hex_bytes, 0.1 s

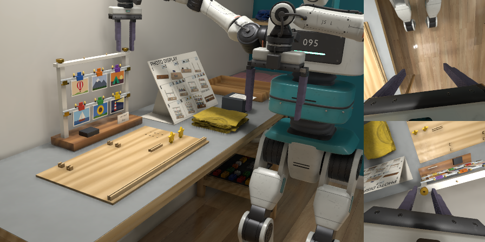R -228 244 1682, -2 100 1, -84 -1 -54, 48. L 259 311 1054, 0 100 0, 85 0 -53, 128. Base. Camera 574, 1 31 95, 100 -3 0

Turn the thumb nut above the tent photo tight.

8008008007FB80959AA0C800800800800800800000800800800
